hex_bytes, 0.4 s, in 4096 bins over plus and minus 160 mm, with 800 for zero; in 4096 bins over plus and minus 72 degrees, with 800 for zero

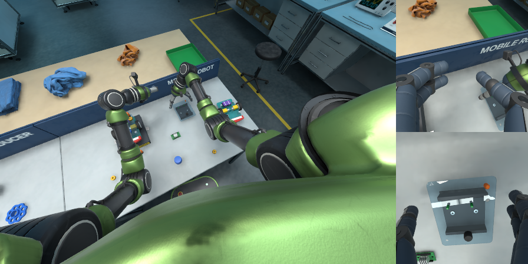R -114 714 558, 0 100 0, 89 0 46, 126, tips 0 -75 146, 12 74 146, -12 74 147. L -263 523 503, -6 58 81, 100 0 7, 40, tips 0 29 145, 12 -28 147, -12 -28 146. Base. Camera 1633, 0 90 43, 100 0 0

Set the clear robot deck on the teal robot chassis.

81680590A800800800000800800800800800800800800800800800800800800800AE6800800800800800800800800800800800800
